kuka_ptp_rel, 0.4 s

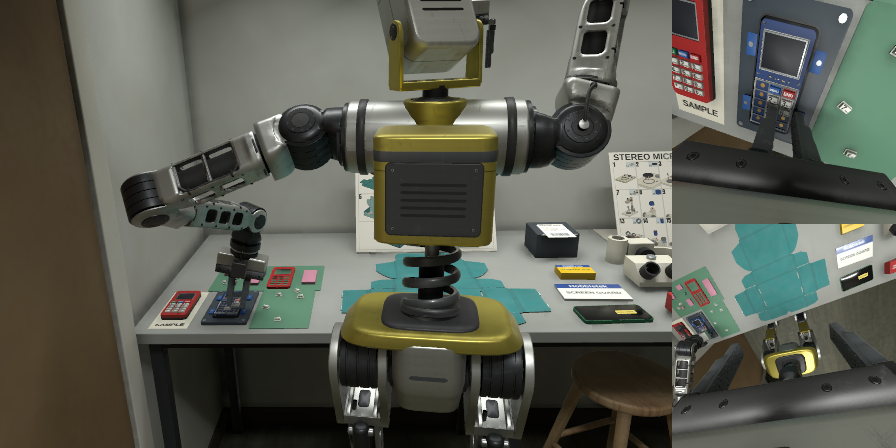R joints 152 16 -111 83 -32 100 -119, 338 -47 554, 0 0 -100, 0 -100 0, 110. L joints -46 65 12 120 45 -79 34, 213 447 32, -7 21 -97, 13 -97 -22, 20. Torso joints 472. Base. Camera -869 4 589, 94 17 -31, 17 -98 -3

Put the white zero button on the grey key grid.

R: PTP_REL {A1 -0.04, A2 -0.02, A3 -0.01, A4 -0.05, A5 -0.01, A6 0.01, A7 -0.02}
L: PTP_REL {A1 -0.99, A2 0.24, A3 3.72, A4 2.51, A5 2.48, A6 -2.36, A7 0.20}
